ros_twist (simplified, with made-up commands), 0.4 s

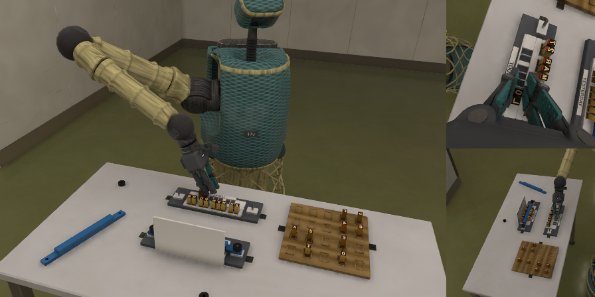R 532 -170 942, 15 40 -90, 95 -31 2, 18. Base. Camera 1622 -180 1703, -87 4 -49, 3 100 2

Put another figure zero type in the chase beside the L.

twist: {linear: {x: 0.000, y: 0.000, z: 0.000}, angular: {x: 0.02, y: 0.01, z: 0.00}}
gripper: {position: 0.031}
cmd_vel: {linear: {x: 0.000, y: 0.000}, angular: {z: 0.000}}
